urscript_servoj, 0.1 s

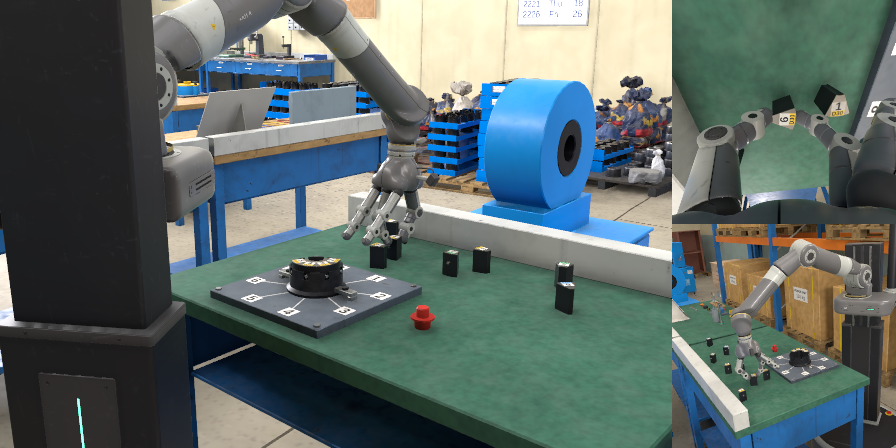R joints 25 61 -15 75 1 59 157, 588 -358 54, -7 5 -100, -79 61 8, 28, tips 0 -26 176, 30 122 160, 0 24 178, -30 121 161. Torso joints 836. Base. Camera -995 -504 512, 95 17 -26, 17 -98 -1
servoj([0.4384, 1.0668, -0.2579, 1.3105, 0.0219, 1.0363, 2.7399])
rq_move(209)
set_thumb([0.000, -0.026, 0.176])
set_index([0.030, 0.122, 0.160])
set_middle([0.000, 0.024, 0.178])
set_ring([-0.030, 0.121, 0.161])
set_torso([0.836])
set_base([0.000, 0.000, 0.0000])

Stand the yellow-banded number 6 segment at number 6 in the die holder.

servoj([0.4362, 1.0552, -0.2602, 1.3198, 0.0209, 1.0392, 2.7382])
rq_move(235)
set_thumb([0.000, -0.015, 0.172])
set_index([0.030, 0.113, 0.167])
set_middle([0.000, 0.008, 0.172])
set_ring([-0.030, 0.113, 0.167])
set_base([0.000, 0.000, 0.0002])
